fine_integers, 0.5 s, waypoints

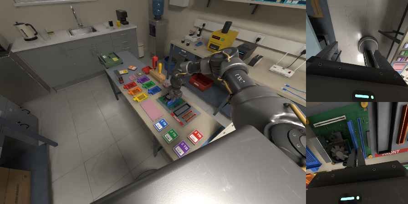R 570 -397 67, 0 0 -100, -97 -23 0, 5. L 479 416 438, 0 0 -100, 0 -100 0, 110. Base. Camera 122 -30 704, 59 -25 -77, -39 -92 0
56968,-39678,6676,-24643,19482,83,465,47885,41550,43825,31412,-1,-9,11000,0,0,0

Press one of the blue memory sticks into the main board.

56918,-39637,6492,-24580,19546,43,18,47816,41591,43809,31409,0,-8,11000,2,0,0
